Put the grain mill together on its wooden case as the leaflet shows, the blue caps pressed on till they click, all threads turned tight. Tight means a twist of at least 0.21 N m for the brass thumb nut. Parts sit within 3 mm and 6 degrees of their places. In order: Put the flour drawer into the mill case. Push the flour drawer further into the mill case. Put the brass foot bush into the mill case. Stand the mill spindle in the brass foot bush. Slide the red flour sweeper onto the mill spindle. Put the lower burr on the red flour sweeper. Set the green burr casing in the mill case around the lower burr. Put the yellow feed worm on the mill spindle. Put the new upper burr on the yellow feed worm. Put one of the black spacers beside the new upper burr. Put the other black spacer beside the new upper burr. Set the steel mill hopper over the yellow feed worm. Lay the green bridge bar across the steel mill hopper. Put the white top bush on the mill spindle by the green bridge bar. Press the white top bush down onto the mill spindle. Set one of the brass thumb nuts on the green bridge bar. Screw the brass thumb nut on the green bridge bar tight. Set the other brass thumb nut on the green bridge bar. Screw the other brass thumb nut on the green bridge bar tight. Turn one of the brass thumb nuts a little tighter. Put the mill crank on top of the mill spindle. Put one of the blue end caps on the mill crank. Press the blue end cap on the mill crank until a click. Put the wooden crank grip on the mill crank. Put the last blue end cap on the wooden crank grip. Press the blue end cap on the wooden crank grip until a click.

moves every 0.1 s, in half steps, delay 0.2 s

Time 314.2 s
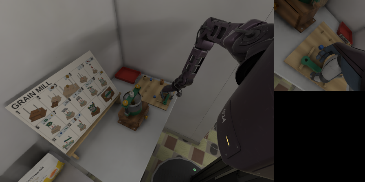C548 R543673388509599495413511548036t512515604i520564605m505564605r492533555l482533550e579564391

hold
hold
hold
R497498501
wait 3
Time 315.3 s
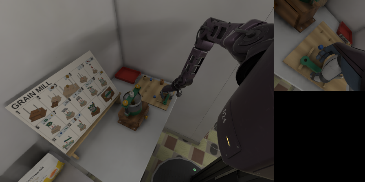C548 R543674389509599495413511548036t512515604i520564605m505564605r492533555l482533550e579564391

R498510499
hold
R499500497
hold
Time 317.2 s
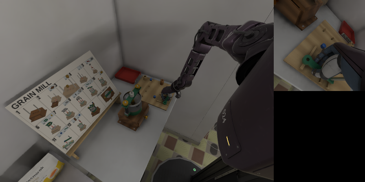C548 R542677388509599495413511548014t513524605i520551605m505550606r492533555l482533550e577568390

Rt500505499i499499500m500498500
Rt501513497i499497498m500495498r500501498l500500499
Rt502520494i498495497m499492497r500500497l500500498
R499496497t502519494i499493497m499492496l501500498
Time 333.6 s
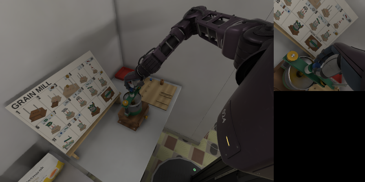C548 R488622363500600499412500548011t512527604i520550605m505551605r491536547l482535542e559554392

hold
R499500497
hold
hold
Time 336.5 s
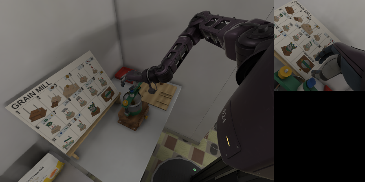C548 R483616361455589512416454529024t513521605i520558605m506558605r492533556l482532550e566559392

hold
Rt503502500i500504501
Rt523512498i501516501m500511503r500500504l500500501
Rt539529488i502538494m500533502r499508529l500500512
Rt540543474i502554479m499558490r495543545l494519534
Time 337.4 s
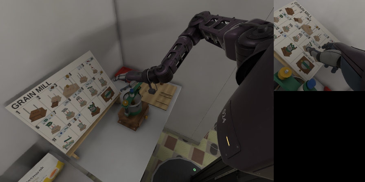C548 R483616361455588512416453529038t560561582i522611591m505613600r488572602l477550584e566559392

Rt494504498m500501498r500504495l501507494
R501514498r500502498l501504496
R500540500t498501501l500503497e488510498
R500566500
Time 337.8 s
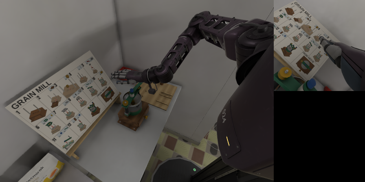C548 R483616361455588512416453529026t549586563i522620583m504629586r485620583l466599575e566559392

R498580499t499500500l500501499
R499582497t500500499
R499568497
R501550498
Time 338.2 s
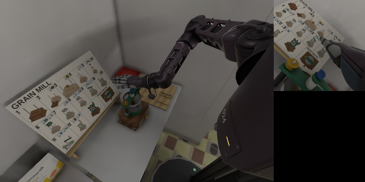C548 R483627361455588512416453529025t547587563i522621581m504629585r485622582l467603572e563564391

R501534498t498501500
R501524498t499501500
R502522496t499501500
R501524498t501500500
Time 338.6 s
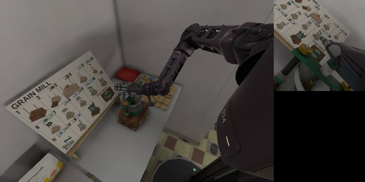C548 R483638361454588512417453529025t547587562i522621581m504629585r485622582l467603571e560570389

hold
Rt499500500
Rt499500500
hold
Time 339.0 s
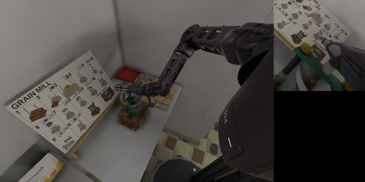C548 R483638361455588513417453528025t547587562i522621581m504629585r485622582l467603571e559570388

hold
R500510500t501500500e494500499
R499498497
R496486495
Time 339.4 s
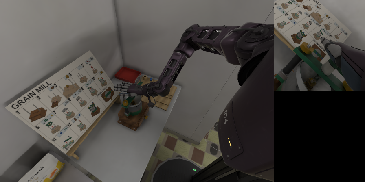C548 R483638361455588513416453528025t546587562i522621581m504629585r485622582l467603571e559570388

R493472492
R492458486
R493450484
R493452484
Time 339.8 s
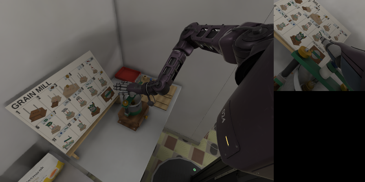C548 R482635361455589512416454529025t547587562i522621581m504629585r485622582l467603571e559569389

R492460489
R493476492
hold
R499498497
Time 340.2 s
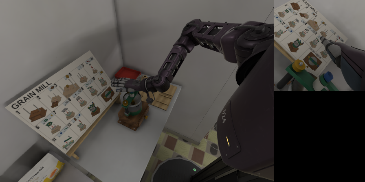C548 R481626358455588512416453529025t547587562i522621581m504629585r485622582l467603571e560566390

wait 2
Rt502498501i500498502m500500501
Rt515484510i500492509m500494506r500493507l500499502
Rt518460526i499481517m501483514r502458519l501484512
Rt500436537i498474519m501469517r505423503l509447512
Rt464423534i498480513m501469513r506423469l515433487
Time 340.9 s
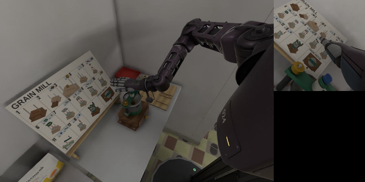C548 R480626358455588512416453529025t548586563i522620582m504629585r485622582l467603571e560565390

Rt451439519i499485508m501477507r504454459l512450467
Rt464462504i500493503r502487471l509480470
Rt483481497l504498487
Rt491493498m500499500r500500495l502500495
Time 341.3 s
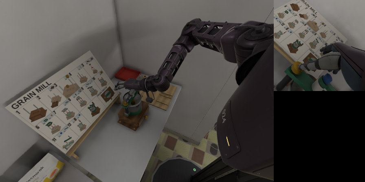C548 R480626358455588512416453529073t534507606i520593603m505593605r491535568l479535566e560565390

R511492504501502498500t494511501i500490501m500488500r500500496l501500496
R534480517499506497500t496511501i500488501l500500497
R558466539497510494500t499512501i500489500m500489500
R577458563494518490500t500509499i500491499m500489499
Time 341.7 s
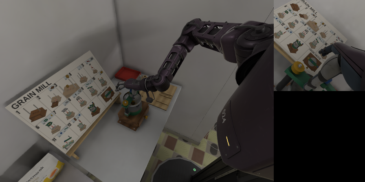C548 R481626358455588513416453529080t514492604i520586605m505587606r491534557l482533552e560565390

R582462584493524487500t500509500i500491500m500488500
R580474599492528486500t500510500i500491500m500489500
R576490608492530486500t500512499m500495499r500500499l500500499
R573508608492528486500t500503500m500497500r500501500l501500500
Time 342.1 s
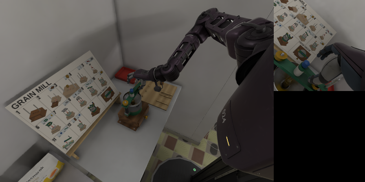C548 R492620368460591514417458537054t513506605i520572605m505573605r492533556l482533550e576556393

R575526605492524486500t500505499i500496499m500496499
R575542600492522486500t500498500i500499500m500499501
R577554597490520485500t500499500
R576562594488520484500
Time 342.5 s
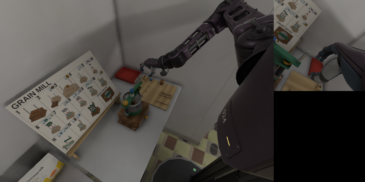C548 R510620391473595514423470556037t513515604i520564605m505564605r492534555l482533550e591546391

R573570588488520484500
R568576583489520483500
R563584580489518483500
R560594574489518483500r500499500
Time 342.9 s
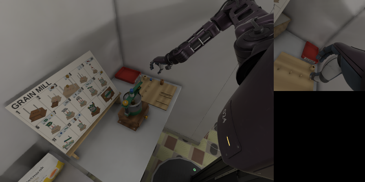C548 R525632410484598510429482568037t513514604i520564606m505564606r492534556l483533550e595544390

R549602564490516485500
R539608549491512488500e430566507
R524600531496508491500
R510580515498504495500
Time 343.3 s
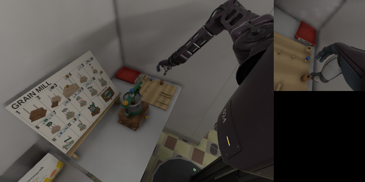C548 R537650425496600503437495577037t513514604i520564606m505564606r492534556l483533550e588551392

R504552502
R502522496
R499504497
hold
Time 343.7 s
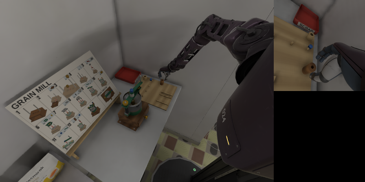C548 R541666429500600500439500579037t513514604i520564606m505564606r492533556l483533550e578563391

hold
hold
hold
hold
R497496496
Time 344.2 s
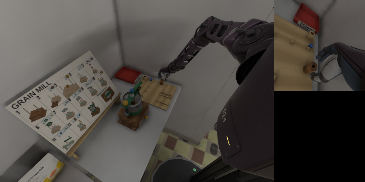C548 R541667429500600500439500579037t513514604i520564606m505564606r492533556l483533550e578564391

hold
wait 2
R496512498
R494524499
R493528496
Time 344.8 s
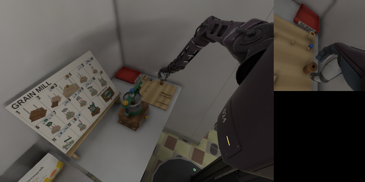C548 R541667429500600500439500579037t513514604i520564606m505564606r492533556l483533550e578564391

R496522498
hold
R501504498
hold
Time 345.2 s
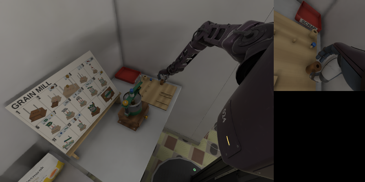C548 R540671429500600500439500579037t513514604i520564606m505564606r492533556l483533550e575568390

hold
hold
Rt500505500i500494500m500494500
hold
Rt500505500i500494500m500494500
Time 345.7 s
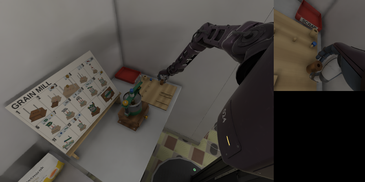C548 R540673429500600500439500579037t513514604i520564606m505564606r492533556l483533550e575569390

Rt500504500i500494500m500494500
Rt500504500i500494500m500494500
Rt500504500i500494500m500494500
Rt500499500i500493500m500494500
